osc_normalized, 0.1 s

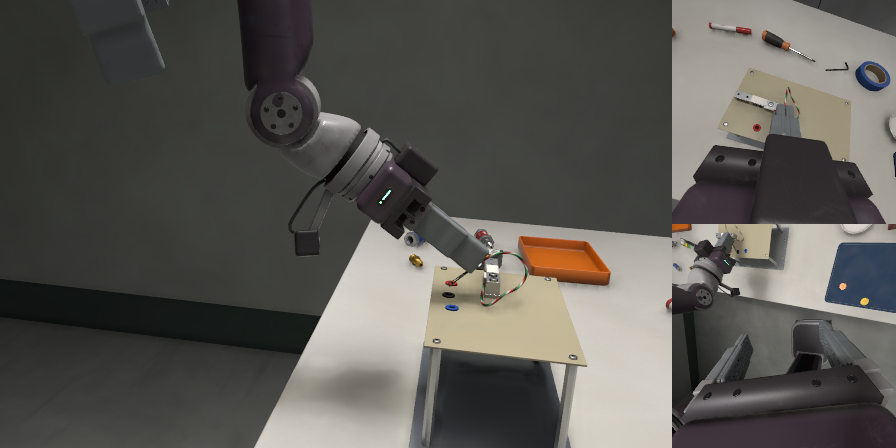R 313 -96 347, 28 33 -90, 15 -94 -30, 94. L 570 164 145, 82 -4 -57, -5 -100 0, 0. Camera 407 -518 351, 5 96 -26, 100 -3 5

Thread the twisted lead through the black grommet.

[0.000, 0.000, 0.000, 0.000, 0.000, 0.000, -1.00, -0.001, 0.000, -0.002, -0.001, -0.056, 0.000, 1.00]
